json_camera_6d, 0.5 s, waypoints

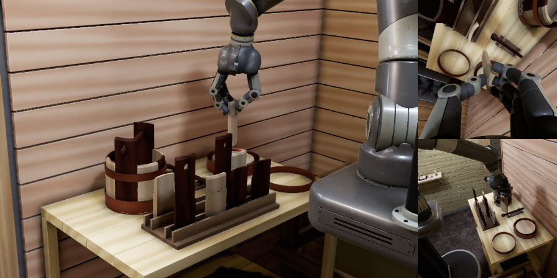R 71 -96 1528, -8 86 50, -95 -21 22, 3, tips 0 -12 173, 30 17 177, 0 14 176, -30 17 177. Base. Camera 630, 2 -95 -31
{"arm": {"position": [0.071, -0.096, 1.528], "rotation": [-0.295, 0.461, -0.837, -0.952, -0.212, 0.219], "gripper": 0.003, "thumb": [0.000, -0.012, 0.173], "index": [0.030, 0.017, 0.177], "middle": [0.000, 0.014, 0.176], "ring": [-0.030, 0.017, 0.177]}, "base": [0.000, 0.000, 0.000]}

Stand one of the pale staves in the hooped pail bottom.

{"arm": {"position": [0.144, -0.087, 1.675], "rotation": [0.010, 0.500, -0.866, -0.988, -0.129, -0.087], "gripper": 0.000, "thumb": [0.000, 0.007, 0.163], "index": [0.030, 0.004, 0.172], "middle": [0.000, 0.005, 0.172], "ring": [-0.030, 0.004, 0.172]}, "base": [0.000, 0.000, 0.000]}
